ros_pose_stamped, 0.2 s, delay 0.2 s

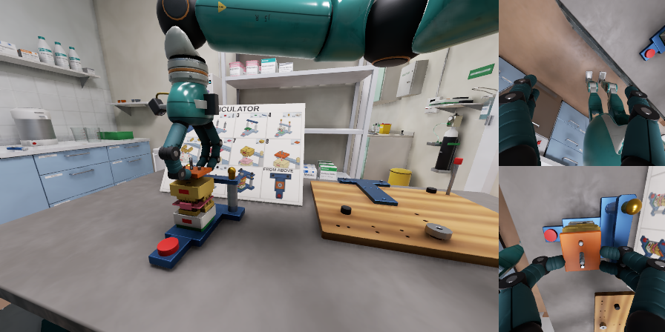R 494 -68 118, 0 0 -100, 77 -63 0, 45, tips 0 -31 131, 12 31 132, -12 31 132. L 398 228 232, 0 0 -100, 0 -100 0, 126, tips 0 75 145, 12 -74 147, -12 -74 147. Base. Head -24 14. Camera 193 -38 206, 88 -39 -25, -41 -91 0
right_pose: {position: {x: 0.4940, y: -0.0683, z: 0.1180}, orientation: {x: -0.904, y: -0.427, z: -0.001, w: 0.001}}
right_gripper: {position: 0.0454}
right_thumb: {thumb_x: 0.0000, thumb_y: -0.0312, thumb_z: 0.1308}
right_index: {index_x: 0.0115, index_y: 0.0312, index_z: 0.1321}
right_middle: {middle_x: -0.0115, middle_y: 0.0314, middle_z: 0.1320}
left_pose: {position: {x: 0.3979, y: 0.2275, z: 0.2319}, orientation: {x: 1.000, y: 0.001, z: -0.001, w: 0.001}}
left_gripper: {position: 0.1261}
left_thumb: {thumb_x: 0.0000, thumb_y: 0.0751, thumb_z: 0.1454}
left_index: {index_x: 0.0115, index_y: -0.0741, index_z: 0.1465}
left_middle: {middle_x: -0.0115, middle_y: -0.0741, middle_z: 0.1465}
base: {forward: 0.0000, left: 0.0000, turn_left: 0.000}
head: {pan: -0.419, tilt: 0.250}

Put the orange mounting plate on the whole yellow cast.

right_pose: {position: {x: 0.4939, y: -0.0672, z: 0.1105}, orientation: {x: -0.906, y: -0.423, z: -0.012, w: -0.011}}
right_gripper: {position: 0.0306}
right_thumb: {thumb_x: 0.0000, thumb_y: -0.0244, thumb_z: 0.1288}
right_index: {index_x: 0.0115, index_y: 0.0267, index_z: 0.1313}
right_middle: {middle_x: -0.0115, middle_y: 0.0263, middle_z: 0.1304}
base: {forward: -0.0001, left: 0.0001, turn_left: 0.000}
